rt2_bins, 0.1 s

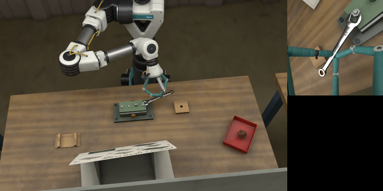R 475 111 44, 49 24 -84, -74 -38 -55, 5, tips 0 -12 167, 6 5 164, -6 5 164. Base. Camera 1315 82 1423, -53 -4 -85, -5 100 -2

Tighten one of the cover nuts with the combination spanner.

0 130 129 128 128 128 124 255 128 128 128 128 128 128 128 128 128 128 128 128
